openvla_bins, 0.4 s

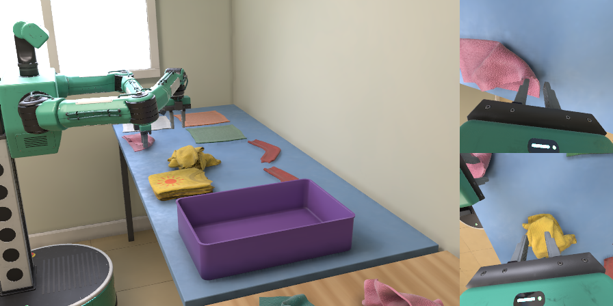R -221 -118 2053, 2 94 34, 95 -13 29, 35. L -389 -47 2204, -6 84 54, 32 53 -79, 30. Base. Camera 740, -2 -94 -34

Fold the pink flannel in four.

128 128 128 128 128 128 81 126 104 122 113 133 125 71 128 128 128
